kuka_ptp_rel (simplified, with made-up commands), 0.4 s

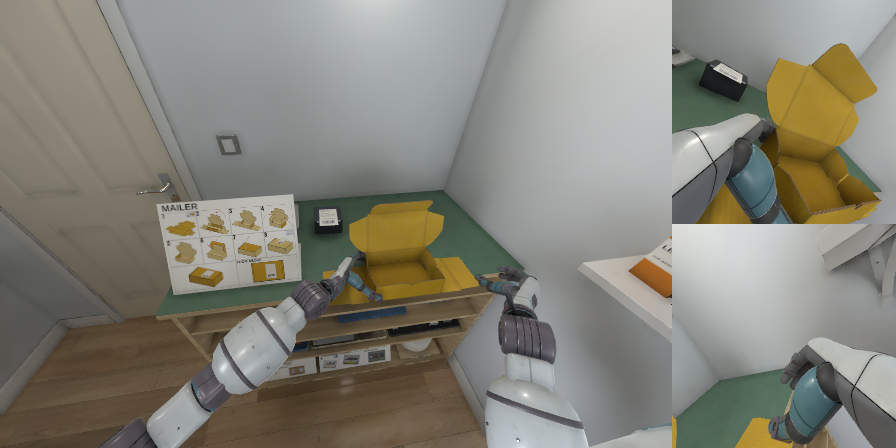R joints -2 3 33 128 -9 -47 85, 500 -571 975, 87 -6 -49, 1 -99 14, 56, tips 21 20 153, 30 96 155, 5 97 155. L joints 40 20 -56 100 32 -27 76, 607 -230 916, -8 -91 -41, -100 10 -2, 119, tips 21 23 145, 30 -146 142, 7 -142 149. Torso joints 539. Base. Camera 150 -15 1529, 77 -14 -62, -18 -98 0

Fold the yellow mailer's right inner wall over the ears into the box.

R: PTP_REL {A1 -3.17, A2 -1.06, A3 -0.58, A4 -11.37, A5 -12.72, A6 15.27, A7 22.67}
R: GRIP(55.9)
